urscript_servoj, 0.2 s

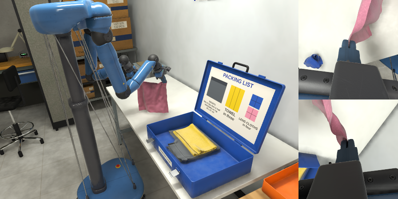R joints -23 8 115 1 -93 -114, 521 -22 288, 44 21 -87, 56 69 45, 2. L joints -37 -18 138 -26 -104 -15, 351 132 277, 44 20 -87, -57 -69 -45, 2. Torso joints 836. Base. Camera -94 -1368 850, 30 85 -43, 93 -37 -7
servoj([-0.4073, 0.1309, 2.0024, 0.0135, -1.6212, -1.9948]) # right
rq_move(250) # right
servoj([-0.6435, -0.3163, 2.4163, -0.4570, -1.8117, -0.2687]) # left
rq_move(249) # left
set_torso([0.836])
set_base([0.000, 0.000, 0.0000])

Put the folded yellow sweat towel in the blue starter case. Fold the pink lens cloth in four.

servoj([-0.4137, 0.1637, 1.9369, 0.0202, -1.6129, -1.9836]) # right
rq_move(253) # right
servoj([-0.5709, -0.3062, 2.3874, -0.4203, -1.7917, -0.3226]) # left
rq_move(246) # left
set_base([0.000, 0.000, -0.0003])
